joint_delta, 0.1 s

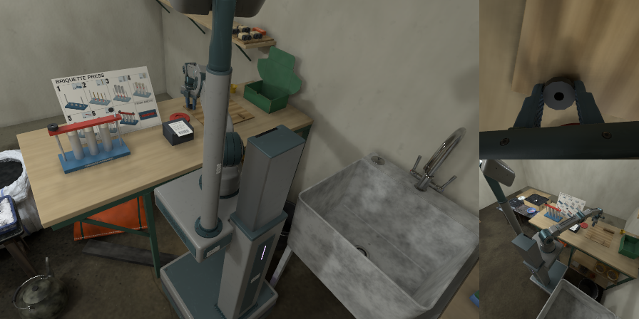R joints 26 77 13 32 -13 71 -129, 725 -282 27, 0 0 -100, -94 -35 0, 34. Torso joints 551. Base. Camera -500 478 866, 54 -54 -65, -63 -77 11

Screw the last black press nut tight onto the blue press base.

R500458503548499495496495 B500500500
